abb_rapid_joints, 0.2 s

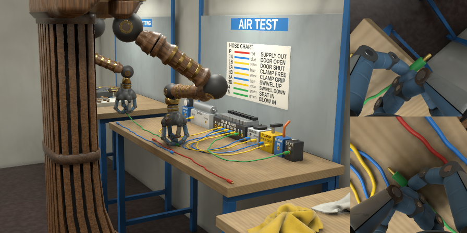R joints 28 58 -115 114 51 -93 4, 423 -20 -3, 1 -17 -99, -1 98 -17, 0, tips 0 35 115, 13 0 159, 0 -6 140, -13 0 159. L joints 100 79 -119 107 59 -69 -69, 412 673 40, 0 17 -98, -5 98 17, 0, tips 0 -34 115, 11 -1 156, 0 7 140, -11 -1 156. Torso joints 465. Base. Camera -643 -2087 628, 45 87 -20, 89 -46 0
T_ROB_R: MoveAbsJ [28.1,57.8,-114.9,113.7,51.0,-93.3,4.3], vmax, fine, tool0;
T_ROB_R: g_MoveTo 0.0;
T_ROB_R: Set_thumb [0.0,35.2,115.5];
T_ROB_R: Set_index [13.1,-0.2,159.2];
T_ROB_R: Set_middle [0.4,-6.2,139.7];
T_ROB_R: Set_ring [-12.8,0.1,159.3];
T_ROB_L: MoveAbsJ [99.9,79.4,-119.2,107.2,59.2,-69.2,-68.8], vmax, fine, tool0;
T_ROB_L: g_MoveTo 0.0;
T_ROB_L: Set_thumb [0.0,-34.5,114.8];
T_ROB_L: Set_index [11.4,-0.9,156.3];
T_ROB_L: Set_middle [-0.1,7.1,139.6];
T_ROB_L: Set_ring [-11.3,-0.8,156.3];
Set_torso [464.8];
Set_base [0.0,0.0,0.0];

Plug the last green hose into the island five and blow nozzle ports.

T_ROB_R: MoveAbsJ [28.2,57.7,-115.2,113.5,50.8,-93.1,4.2], vmax, fine, tool0;
T_ROB_R: Set_thumb [0.0,34.1,119.4];
T_ROB_R: Set_index [5.1,0.8,152.2];
T_ROB_R: Set_middle [0.4,-12.2,131.7];
T_ROB_R: Set_ring [-4.8,-0.9,152.3];
T_ROB_L: Set_thumb [0.0,-34.0,119.3];
T_ROB_L: Set_index [3.6,-1.0,149.8];
T_ROB_L: Set_middle [-0.1,12.4,130.8];
T_ROB_L: Set_ring [-3.5,-1.0,149.9];
Set_base [-0.2,0.0,0.0];
